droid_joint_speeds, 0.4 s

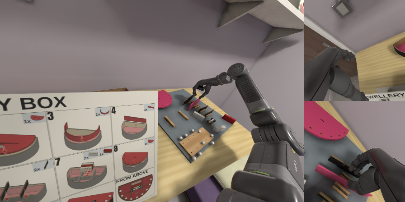R joints 145 94 -98 70 98 -84 -30, 442 -661 95, 0 1 -100, 99 14 0, 19, tips 15 29 125, 24 63 125, 6 64 126, -10 40 66, -21 40 59. L joints 150 17 -66 69 85 -115 51, 510 83 405, 0 0 -100, -100 0 0, 96, tips 15 12 123, 23 -106 124, 6 -106 125, -10 -40 67, -21 -39 60. Torso joints 95. Base. Head -38 22. Camera 230 -61 387, 57 -57 -59, -59 -78 20

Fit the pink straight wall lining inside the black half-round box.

[-0.01, -0.02, 0.01, -0.11, 0.03, -0.02, -0.11, 0.80, 0.000, 0.000, 0.000, 0.000, 0.000, 0.000, 0.000, 0.000, 0.000, 0.000, 0.000, 0.000, 0.000, 0.000, 0.000, 0.00, 0.00, 0.00, 0.00, 0.00, 0.00, 0.00, 0.00, 0.000, 0.000, 0.000, 0.000, 0.000, 0.000, 0.000, 0.000, 0.000, 0.000, 0.000, 0.000, 0.000, 0.000, 0.000, 0.000, 0.000, 0.000, 0.000, 0.00, 0.00]
